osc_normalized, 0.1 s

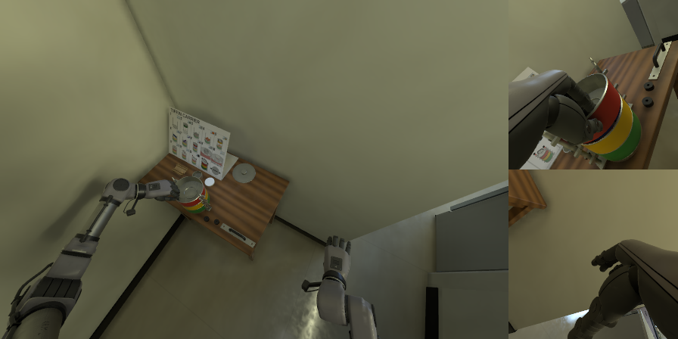R 362 -267 156, 25 -40 -88, 96 2 27, 96, tips 15 -12 123, 26 105 124, 5 106 125, -16 106 122, -40 102 103. L 457 437 149, 13 -18 -97, -55 81 -22, 0, tips 15 -40 123, 21 -53 126, 5 -49 125, -11 -51 121, -31 -61 109. Base. Head 12 58. Camera 228 14 886, 53 11 -84, 21 -98 0

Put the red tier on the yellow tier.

[0.000, 0.000, 0.000, 0.000, 0.000, 0.000, -1.00, 0.000, 0.000, 0.000, 0.000, 0.000, 0.000, 0.000, 0.000, 0.000, 0.000, 0.000, 0.000, 0.000, 0.000, 0.000, 0.009, -0.011, -0.005, 0.000, 0.000, 0.000, 1.00, 0.000, 0.000, 0.000, 0.000, 0.000, 0.000, 0.000, 0.000, 0.000, 0.000, 0.000, 0.000, 0.000, 0.000, 0.000, 0.000, 0.000, 0.000, 0.000, 0.000]
